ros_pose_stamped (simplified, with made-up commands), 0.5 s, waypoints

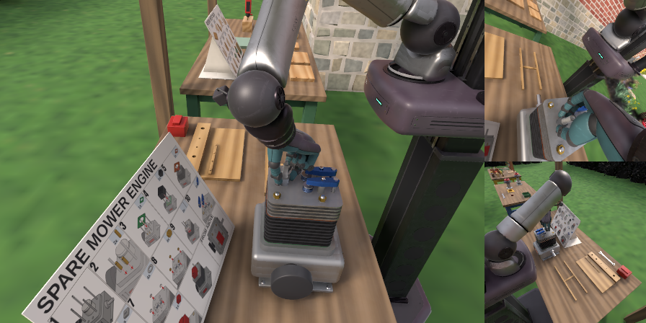R 377 279 233, 0 -1 -100, -68 -74 1, 14, tips 16 32 124, 24 60 125, 7 62 125, -10 43 56, -22 42 51. Base. Camera 444 781 628, 3 -81 -59, -100 -5 3
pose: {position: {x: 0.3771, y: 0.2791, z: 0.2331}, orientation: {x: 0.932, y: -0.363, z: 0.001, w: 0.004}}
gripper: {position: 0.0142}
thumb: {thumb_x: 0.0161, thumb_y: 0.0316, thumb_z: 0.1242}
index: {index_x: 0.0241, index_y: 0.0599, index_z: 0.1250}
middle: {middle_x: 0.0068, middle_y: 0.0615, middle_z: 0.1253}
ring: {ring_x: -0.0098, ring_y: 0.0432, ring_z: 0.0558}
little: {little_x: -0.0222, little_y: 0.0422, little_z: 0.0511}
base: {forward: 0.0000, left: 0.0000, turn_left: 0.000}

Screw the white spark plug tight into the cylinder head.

pose: {position: {x: 0.3762, y: 0.2804, z: 0.2332}, orientation: {x: 0.933, y: -0.359, z: 0.000, w: 0.002}}
gripper: {position: 0.0299}
thumb: {thumb_x: 0.0156, thumb_y: 0.0241, thumb_z: 0.1243}
index: {index_x: 0.0235, index_y: 0.0696, index_z: 0.1252}
middle: {middle_x: 0.0060, middle_y: 0.0687, middle_z: 0.1256}
ring: {ring_x: -0.0098, ring_y: 0.0417, ring_z: 0.0598}
little: {little_x: -0.0216, little_y: 0.0412, little_z: 0.0551}
base: {forward: 0.0000, left: 0.0001, turn_left: 0.000}
